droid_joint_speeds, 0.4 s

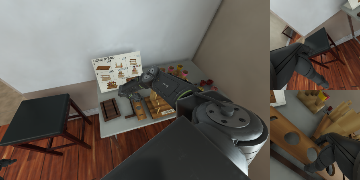R joints 66 23 -125 53 76 -74 155, 496 -316 47, 0 0 -100, -32 -95 0, 63, tips 13 2 105, 20 78 105, 5 78 105, -8 33 51, -18 33 46. L joints -32 56 19 134 40 -64 30, 377 349 262, 0 0 -100, -100 0 0, 81, tips 13 10 103, 18 -89 104, 3 -89 105, -11 -90 102, -24 -88 86. Torso joints 932. Base. Head -34 52. Camera 116 -42 775, 51 -35 -78, -57 -82 0

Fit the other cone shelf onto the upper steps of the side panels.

[0.01, 0.01, 0.01, 0.02, -0.01, -0.01, 0.01, 0.40, 0.000, 0.000, 0.000, 0.000, 0.000, 0.000, 0.000, 0.000, 0.000, 0.000, 0.001, -0.006, 0.000, 0.000, -0.002, 0.00, 0.00, 0.00, 0.00, 0.00, 0.00, 0.00, 0.00, 0.000, 0.000, 0.000, 0.000, 0.000, 0.000, 0.000, 0.000, 0.000, 0.000, 0.000, 0.000, 0.000, 0.000, 0.000, 0.000, 0.000, 0.000, 0.000, 0.00, 0.00]
